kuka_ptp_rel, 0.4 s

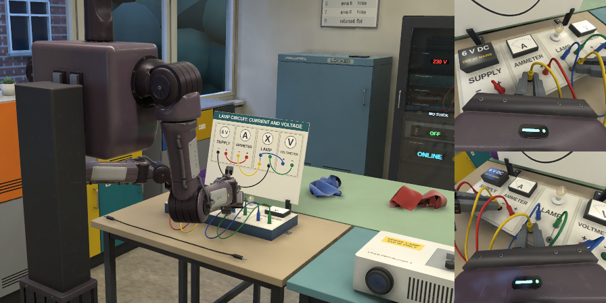R joints 3 4 -16 82 -17 -29 3, 581 -41 918, 68 41 -60, 52 -85 1, 11. L joints 4 4 -10 79 -20 -29 3, 601 83 916, 70 -38 -61, -48 -88 0, 11. Torso joints 905. Base. Camera -906 -1023 1546, 81 54 -23, 56 -83 2

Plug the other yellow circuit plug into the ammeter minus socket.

R: PTP_REL {A1 0.26, A2 0.01, A3 -0.15, A4 -2.52, A5 0.37, A6 2.09, A7 -0.56}
R: GRIP(0.0)
L: PTP_REL {A1 0.39, A2 -0.01, A3 -0.18, A4 -2.67, A5 0.47, A6 2.06, A7 -0.72}
L: GRIP(0.0)
